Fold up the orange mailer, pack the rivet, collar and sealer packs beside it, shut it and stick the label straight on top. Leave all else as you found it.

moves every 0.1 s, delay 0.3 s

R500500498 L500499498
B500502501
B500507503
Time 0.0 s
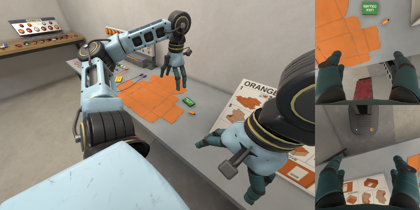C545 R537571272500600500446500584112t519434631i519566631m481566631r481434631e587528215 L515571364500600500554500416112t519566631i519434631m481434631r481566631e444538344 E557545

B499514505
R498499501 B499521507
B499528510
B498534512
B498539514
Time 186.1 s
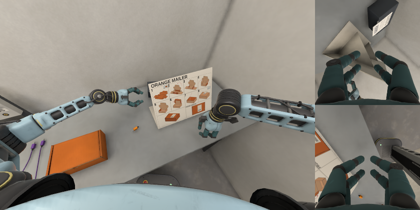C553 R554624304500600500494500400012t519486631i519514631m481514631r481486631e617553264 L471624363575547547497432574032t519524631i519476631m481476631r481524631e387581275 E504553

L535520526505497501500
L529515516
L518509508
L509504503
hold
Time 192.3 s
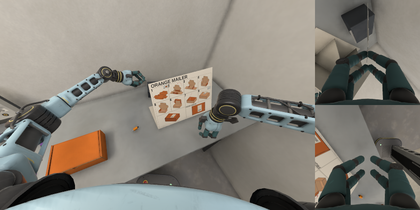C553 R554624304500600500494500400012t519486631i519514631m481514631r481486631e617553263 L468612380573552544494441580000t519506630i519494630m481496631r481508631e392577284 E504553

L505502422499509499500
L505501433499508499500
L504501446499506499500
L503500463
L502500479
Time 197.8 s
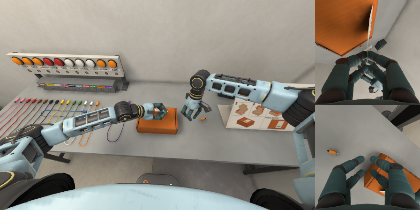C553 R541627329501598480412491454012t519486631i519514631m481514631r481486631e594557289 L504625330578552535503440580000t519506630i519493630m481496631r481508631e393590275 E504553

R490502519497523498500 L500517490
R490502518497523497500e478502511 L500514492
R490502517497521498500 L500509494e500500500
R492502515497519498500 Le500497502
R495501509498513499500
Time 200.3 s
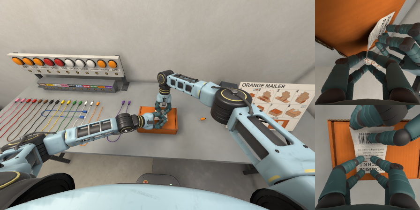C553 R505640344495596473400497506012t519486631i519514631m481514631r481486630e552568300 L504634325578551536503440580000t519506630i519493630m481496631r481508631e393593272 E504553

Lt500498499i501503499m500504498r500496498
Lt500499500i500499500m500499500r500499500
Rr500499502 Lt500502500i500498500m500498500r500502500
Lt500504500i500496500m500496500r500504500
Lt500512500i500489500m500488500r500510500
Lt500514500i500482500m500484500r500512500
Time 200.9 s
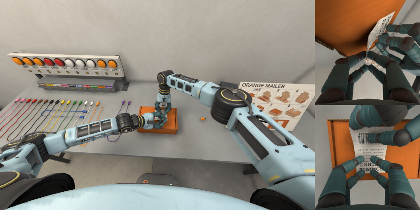C553 R505640344495596474400497506012t519486631i519514631m481514631r481486630e552567300 L504634325578551536503440580000t519506630i519492630m481494631r481509631e393593273 E504553

Rr500498502 Li500481500r500510500
Lt500506501i500484500
Rr500497503 Li500488500
hold
Rr500494503
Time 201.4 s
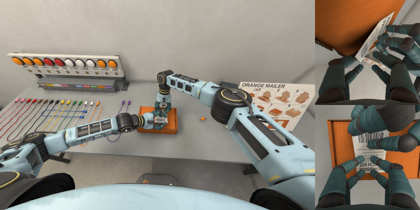C553 R504640344495596474400497506012t519486631i519514631m481514631r481489630e552567300 L504634325578551535503440580031t519521631i519474630m481479631r481521631e393593272 E504553

Rr500493503 Li500496501
Rr500492503 Li500499501
Rr500491504 Li500507501
Rr500490504 Li500508500
Rr500490504 Li500507500
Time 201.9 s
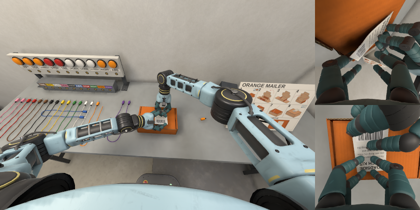C553 R504640344495596474400497506012t519486631i519514631m481514631r481489630e552567300 L504634325578551536503440580038t519523631i519469631m481478631r481522631e393593272 E504553

Rr500489504
Rr500488504
L501500500
Rr500487504 L502501500
Rr500487504
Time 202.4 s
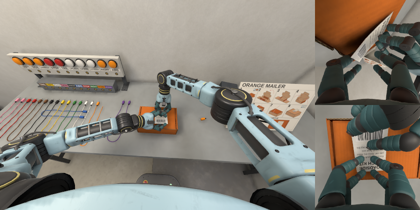C553 R504640344495596474400497506012t519486631i519514631m481514631r481489630e552567300 L504634325578551535503440580029t519523631i519477631m481478631r481522631e393593272 E504553

Rr500486504
hold
Rr500486504
Rr500485504
hold
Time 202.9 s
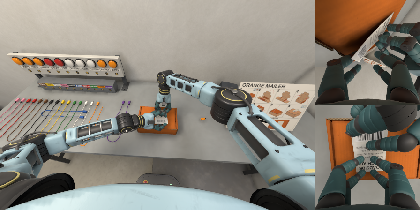C553 R504640344495596474400497506012t519486631i519514631m481514631r481488631e552567300 L504634325578551535503440580029t519523631i519477631m481478631r481522631e394593272 E504553

Rr500485504 L500499500
Rr500484504 L499499500
L498499500
L498500500
Rr500484504
Rr500483504
hold
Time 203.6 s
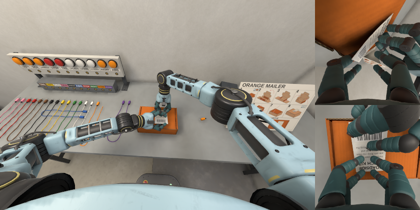C553 R504640344495596474400497506012t519486631i519514631m481514631r481487631e553567300 L503634325578551535503440580029t519523631i519477631m481478631r481522631e393592272 E504553

hold
R502501498r500483504
R501497499
R500494499498501499500r500483504
R499492498496500499500
R497494496495500498500r500493501 L500499499
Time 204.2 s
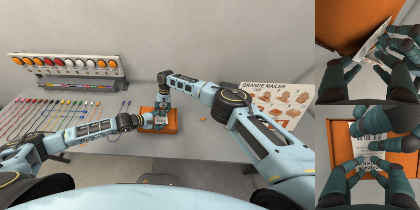C553 R504640344495596474400497506012t519486631i519514631m481514631r481485631e552567300 L503634325578551535503440580029t519523631i519477631m481478631r481522631e393592272 E504553

R495495495495499498500r500506499 L498499499
Rr500513497 L497499499
Rr500513497 L497500500
hold
hold
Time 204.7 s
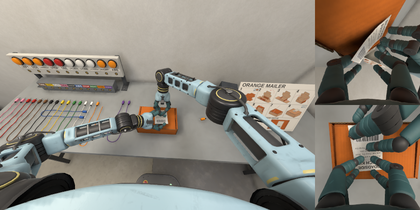C553 R503637343497595469400499506012t519486631i519514631m481514631r481474634e546567299 L502634325578551535503440580029t519523631i519477631m481478631r481522631e392592272 E504553

hold
hold
hold
hold
hold
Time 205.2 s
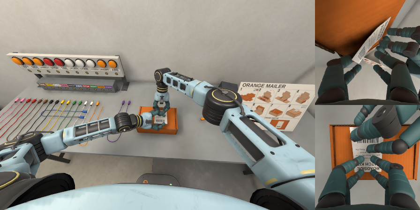C553 R502637343498595468400500505012t519486631i519514631m481514631r481485631e545567298 L502634326578551535503440580029t519523631i519477631m481478631r481522631e392591272 E504553

R502499497 L501499498
hold
hold
L501500498
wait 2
R501502496
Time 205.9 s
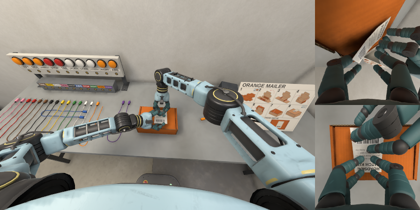C553 R502637343498595468400500506012t519486631i519514631m481514631r481485631e546567299 L502634325578551535503440580029t519523631i519477631m481478631r481522631e392591272 E504553

R500505495
R500507495
R500507496
R500506497
R501505498
R501505498r500501500
hold
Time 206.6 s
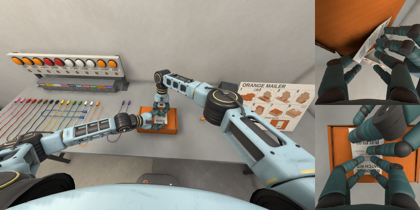C553 R502639342498595468400500506012t519486631i519514631m481514631r481485631e546568298 L502634325578551535503440580029t519523631i519477631m481478631r481522631e392591272 E504553

R501505498499500500500 L500499497
L500498493
L500496488
Rr500501501 L499494483
L496489478
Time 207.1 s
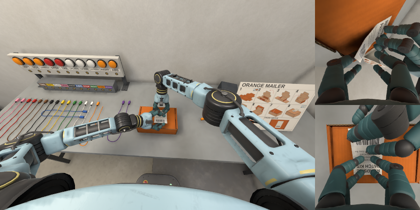C553 R502640343498595468400500506012t519486631i519514631m481514631r481485631e545568299 L502634325578551536503440580029t519523631i519477631m481478631r481522631e392591272 E504553

Rm500500501r500502501 L488485474499500500500
L470484479498501500500
Rm500500501 L452485486497501500500
L441488494496501500500
L436490499496501500500
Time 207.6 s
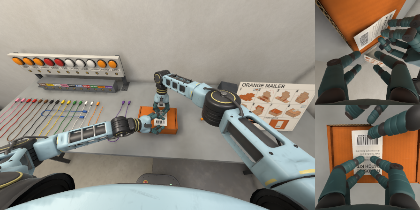C553 R502640343498595468400500506012t519486631i519514631m481515631r481485631e545568299 L499630317578552535503440580029t519523631i519477631m481478631r481522631e386589266 E504553

L436490503496500500500
L437490505496499500500
L438490506496499500500
L437490506496500500500
L438490505496500499500
